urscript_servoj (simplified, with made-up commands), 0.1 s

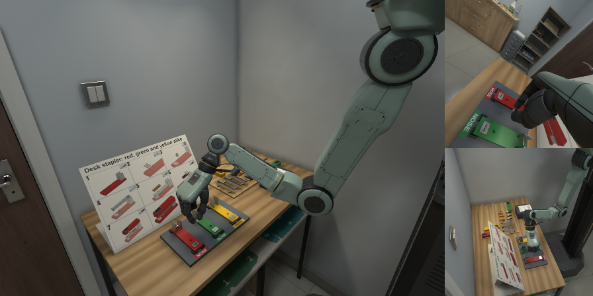R joints -22 9 108 33 -97 -53, 466 286 860, 1 1 -100, 8 100 1, 0, tips 20 43 149, 22 69 150, 8 54 79, -13 50 70. Torso joints 647. Base. Camera -30 630 1383, 66 -63 -41, -70 -71 -2
servoj([-0.3862, 0.1653, 1.8829, 0.5731, -1.6871, -0.9277])
rq_move(255)
set_thumb([0.020, 0.043, 0.149])
set_index([0.022, 0.069, 0.150])
set_middle([0.008, 0.054, 0.079])
set_ring([-0.013, 0.050, 0.070])
set_torso([0.647])
set_base([0.000, 0.000, 0.0000])

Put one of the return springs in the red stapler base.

servoj([-0.4597, 0.1761, 1.8241, 0.5929, -1.6481, -0.9611])
set_thumb([0.021, 0.048, 0.147])
set_index([0.023, 0.065, 0.149])
set_middle([0.008, 0.053, 0.079])
set_ring([-0.013, 0.050, 0.071])
